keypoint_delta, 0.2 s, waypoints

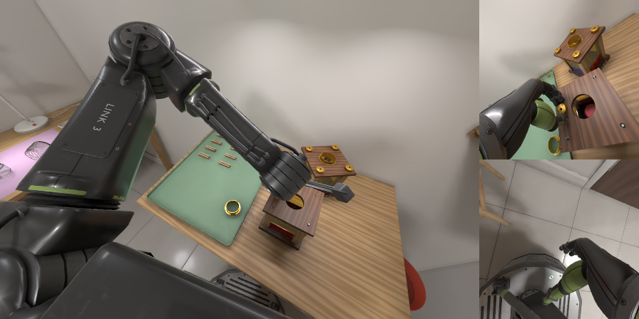R 267 979 -258, -37 77 52, 51 64 -57, 96, tips 15 -12 123, 21 106 124, 4 106 125, -13 107 122, -28 104 102. L 122 408 248, 0 100 -1, -34 -1 -94, 24, tips 15 -28 125, 24 -67 125, 6 -67 125, -10 -40 66, -21 -39 60. Base. Head 19 48. Camera 1424, 0 74 67, 100 0 0

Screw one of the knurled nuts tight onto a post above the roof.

R500500500500500500500500500i500500500r500500500 L500500500507500519494500482t500495500i500505500m500505500r500500500l500500500 B500500500
